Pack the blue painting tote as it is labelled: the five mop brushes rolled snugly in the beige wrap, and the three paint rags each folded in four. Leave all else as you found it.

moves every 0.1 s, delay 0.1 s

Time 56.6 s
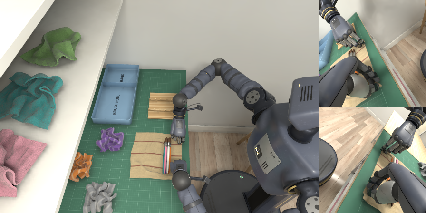C552 R524760405500600500495500400000t515542624i523554625m506554625r490540565l478539559e577704485 L522760356500600500495500400000t515462625i524448626m506447626r490460566l479461560e553722262

Ri500496500m500495500 Lm500501499
Rt500505500i500494499m500494500 Lt501488496i498505498m499506497r500500499l500500499
Rt501509497i498495498m500496498r500500499 Lt502481492i497507497m499510495r500500497l500500497
Rt502518493i497491496m499493495r500500497l501500497 Lt503475489i496510496m499513494l501500497
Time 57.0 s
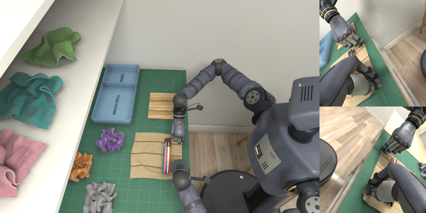C552 R524760405500600500495500400000t515542625i524551626m506550626r490540566l478539559e577704485 L522760356500600500495500400000t515460626i525451625m506447626r490460566l479461559e553722262

Rt502527489i496487495m498489493 Lt503477490r500500497
Rr500500497 Lr500500497l501499497
Rt502525490m498489495r500500497l501501497 Li496510496r500500497
Rt501525490 Lr500500497
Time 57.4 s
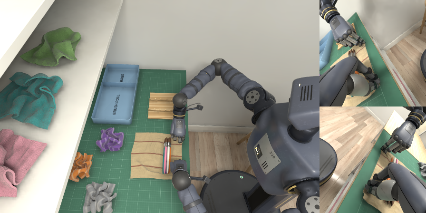C552 R524760405500600500495500400000t517545625i527548625m508548625r490540563l479539557e577704485 L522760357500600500495500400000t515458625i524452625m508448626r490460563l479461556e553722262

R501501500r500500497 L500501499t502477490r500500497l500500498
R500498500r500501497l500500498 L499498499l500500498
R500495500l500500498 L499494499i497510496r500499497l500500498
R499492500r500501497l500500498 L499492500l500499498
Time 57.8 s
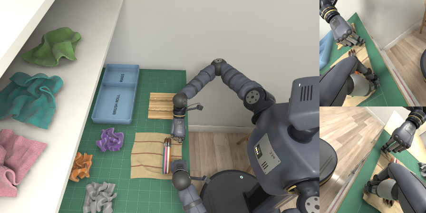C552 R524759405500600500495500400000t517545625i527548625m508547625r490540560l479540554e577704485 L522759356500600500495500400000t515458625i523452625m508448626r491460559l479460553e553722262

R499492500l500501498 L499491500
R499492500r500501498 L499491500m497513493r499499499
R499493500t498501499i497502500m499503500r500502499 L499492500l500499499
R499495500t498499499i497503500r500500503l501499503 Lr499499499
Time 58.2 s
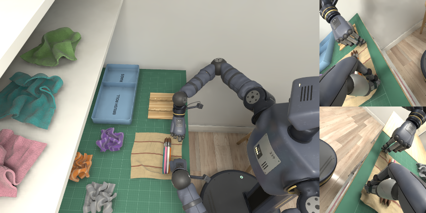C552 R524756405500600500495500400000t517545625i527548625m508547625r490541557l478541551e577703485 L521756356500600500496500400000t515457624i524455624m507448626r490459557l479459551e552720262

Rt498499499m499503500r500499506l501499505 Lr500499499
Rr500498507l501499506 Lm502509495r500498499
Rt500503499i500501500r500499505l500499505 L500500500
Rt500504499i500501500m500501500 Lt502495499i499499500m502502499r500500501l500500501
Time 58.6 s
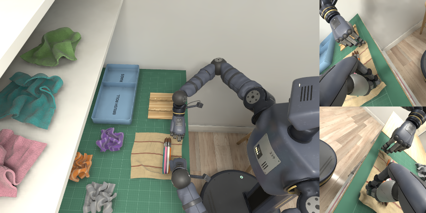C552 R523755405500600500495500400000t515541625i523549625m506549625r490541562l479540556e577703485 L521755356500600500495500400000t514454623i524455624m504451625r490458556l478458551e551720262

Lt500501501i499496501m499500500r500501504l501501504
Ri501502500 Lt500502501m498500500r500502506l501502506
Rt500503498 Lr500502507l501502506
Lt501500499i501498500l500501504
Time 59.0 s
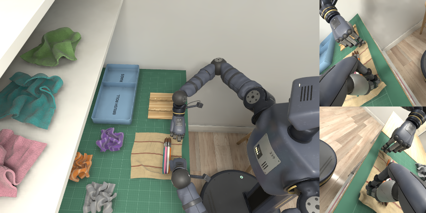C552 R523755405500600500495500400000t515541625i523549625m506549624r490540564l479539559e577703485 L521755356500600500495500400000t514456624i523452625m506449626r490458559l479459554e551720262

Li501497500m500500499r500501503
Rt500504499l500500499 Lt501500499l500500501
Rt500505499m500500501r500500499 Lr500500501
Rr500500498l500501498 Lt501498499m500501499
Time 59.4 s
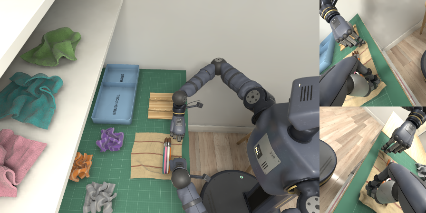C552 R523755405500600500495500400000t515541625i524548625m506549624r490540564l478539558e577703485 L521755356500600500495500400000t514456623i523452625m506449625r490460565l479461558e551720262

Rt500503498 Li501498500r500499499l500500499
Rt499502498i501503500m500501500r500501500l501500500 Lt500498499r500500497l500500498
Rt499502499r500500501 Lm499501500r500500497
Rt499505499i501502500m500501500 Li501497501r500500497l501499498
Rt500505499i502505502 Lt500499499i503493502m499500500r500499499
